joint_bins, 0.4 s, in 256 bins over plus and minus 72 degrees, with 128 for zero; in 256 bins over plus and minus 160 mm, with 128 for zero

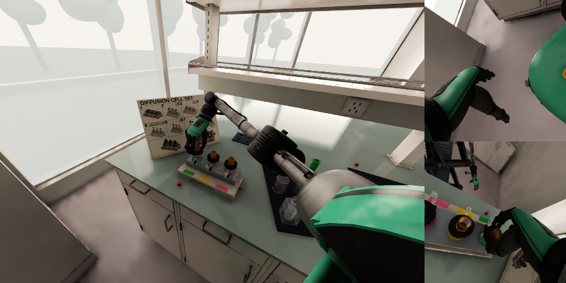R joints 79 31 -49 39 93 -106 -99, 579 -279 967, 0 0 -100, -29 96 0, 49, tips 15 14 124, 23 78 126, 6 78 125, -10 41 66, -21 39 60. L joints -25 9 0 60 3 -1 -4, 131 312 419, -13 16 -98, -99 7 14, 96, tips 15 12 123, 21 -106 124, 4 -106 125, -13 -107 122, -28 -104 102. Torso joints 267. Base. Head -32 28. Camera 123 -48 1341, 70 -47 -54, -53 -85 5

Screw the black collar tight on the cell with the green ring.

106 154 136 179 130 167 199 82 129 141 125 127 122 127 128 123 127 128 128 126 128 128 126 128 128 128 128 128 128 128 255 128 128 128 128 128 128 128 128 128 128 128 128 128 128 128 128 128 128 128 128 128
